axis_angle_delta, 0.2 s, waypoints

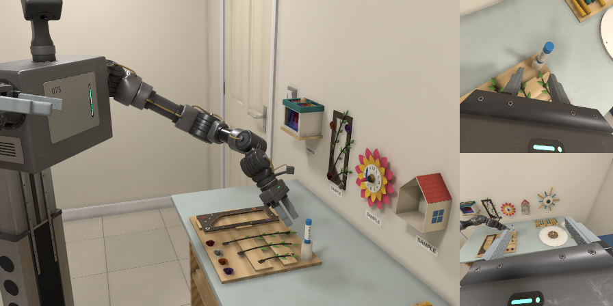R 421 -404 605, 84 51 -19, 54 -83 15, 110. L 736 220 133, 62 -10 -78, -12 -99 3, 50. Base. Camera 951 -979 770, -31 89 -33, 94 33 0

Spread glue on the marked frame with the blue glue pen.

right position: 0.0 0.0 0.0; rotation: 0.22 -0.52 0.82 0.1
left position: 1.3 -0.2 -0.2; rotation: 0.50 -0.05 0.87 3.7
base: 0.0 0.0 0.0
